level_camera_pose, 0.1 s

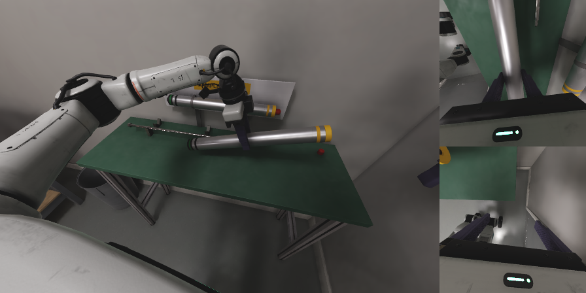R 446 227 125, 0 100 0, 94 0 -34, 128. L 94 340 377, 33 94 2, 21 -9 97, 47. Base. Camera 480, 0 70 71, 100 0 0
R612557281500600500594500466128 L524585344533594502521491597047 B500500500

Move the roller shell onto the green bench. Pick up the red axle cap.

R611557281 L513595346515599503522494597035
